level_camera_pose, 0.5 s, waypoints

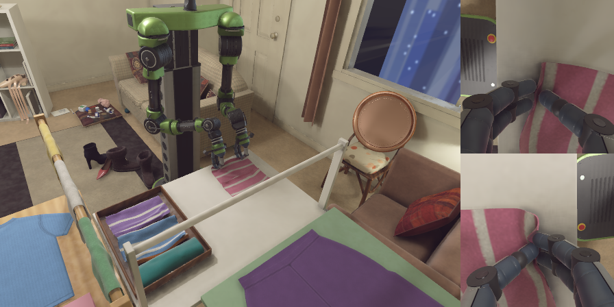R -20 985 1214, -1 100 2, -57 -2 82, 0, tips 0 -7 146, 12 3 148, -12 5 148. L 107 984 1308, 0 100 1, 61 1 -79, 4, tips 0 11 145, 12 -10 146, -12 -12 146. Base. Camera 1004, 3 59 80, 100 -5 0
R495746553499600502443498582000t500500500i500500500m500500500 L527746577500600501561501421004t500500500i500500500m500500500 B500500500

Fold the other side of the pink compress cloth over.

Rt500511495i500490496m500492497 L527746577499600501561501421000t500492500i500509500m500509500
